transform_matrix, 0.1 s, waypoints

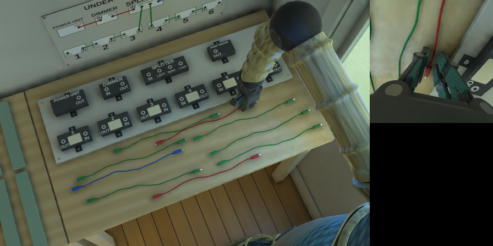R 666 -267 20, -1 -6 -100, 99 -11 -1, 20. Camera 224 287 1571, 30 -19 -94, -53 -85 0
matrix: 0.109 0.994 -0.012 0.666 0.992 -0.109 -0.057 -0.267 -0.058 -0.006 -0.998 0.020; gripper: 0.020

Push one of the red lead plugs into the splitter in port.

matrix: 0.101 0.995 -0.009 0.666 0.993 -0.102 -0.059 -0.267 -0.059 -0.003 -0.998 0.018; gripper: 0.001
